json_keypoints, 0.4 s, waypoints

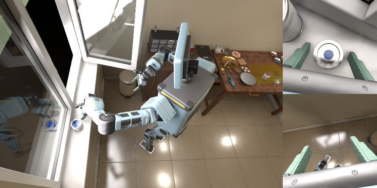R 328 109 1086, 33 37 -87, 75 -67 -1, 86. L 472 539 995, 25 39 -88, 84 -54 0, 83. Camera -146 733 2219, 28 -45 -85, -74 -66 11
{"right": {"points": [288.5, 63.8, 1189.8, 288.1, 143.9, 1085.9, 367.1, 73.3, 1085.1]}, "left": {"points": [441.9, 491.6, 1101.6, 515.2, 510.9, 995.2, 428.5, 566.6, 995.6]}}

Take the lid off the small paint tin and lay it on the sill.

{"right": {"points": [288.9, 64.1, 1189.6, 288.4, 144.2, 1085.7, 367.4, 73.5, 1084.9]}, "left": {"points": [439.3, 487.0, 1117.5, 511.7, 506.8, 1010.6, 424.9, 562.6, 1012.0]}}
